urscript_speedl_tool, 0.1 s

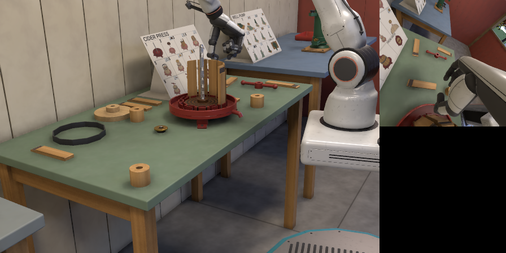R 119 363 1753, -10 99 -5, 80 11 58, 28, tips 23 33 154, 23 101 157, 9 62 105, -14 57 94, -30 56 85. Base. Camera 1302, -1 34 94, 100 3 0

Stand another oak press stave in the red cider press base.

speedl(in_tool([0.139, 0.065, 0.210, -0.32, -0.37, -0.57]), a=5)
rq_move(203)
set_thumb([0.000, 0.000, 0.000])
set_index([0.000, 0.000, 0.000])
set_middle([0.000, 0.000, 0.000])
set_ring([0.000, 0.000, 0.000])
set_little([0.000, 0.000, 0.000])
set_base([0.000, 0.000, 0.00])
